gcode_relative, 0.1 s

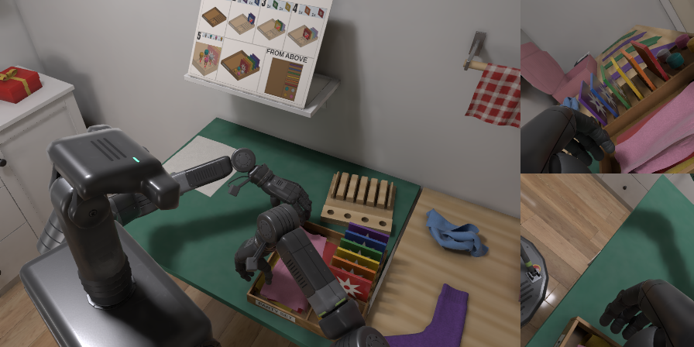R 338 46 77, 8 -26 -96, -30 92 -27, 41, tips 15 19 124, 21 75 125, 4 75 125, -13 75 122, -27 78 109. L 544 114 78, 10 -32 -94, -30 89 -33, 40, tips 15 -19 125, 21 -74 125, 4 -75 126, -12 -75 121, -27 -77 110. Base. Camera -46 -396 956, 50 55 -67, 72 -69 -3

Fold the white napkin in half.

T1 G91 G1 X-1.6 Y5.0 Z5.4 A0.3 B0.1 C0.0 S46.6
T1 M100 (thumb) -0.8 2.3 0.0
T1 M100 (index) 0.0 -2.4 0.0
T1 M100 (middle) 0.0 -2.4 0.0
T1 M100 (ring) 0.0 -2.4 0.0
T1 M100 (little) 0.0 -1.4 0.0
T2 G91 G1 X-2.2 Y4.3 Z5.0 A0.2 B0.3 C0.0 S44.6
T2 M100 (thumb) 0.0 -3.5 0.0
T2 M100 (index) 0.0 3.2 0.0
T2 M100 (middle) 0.0 3.1 0.0
T2 M100 (ring) 0.0 3.1 0.0
T2 M100 (little) 0.0 3.2 -1.0
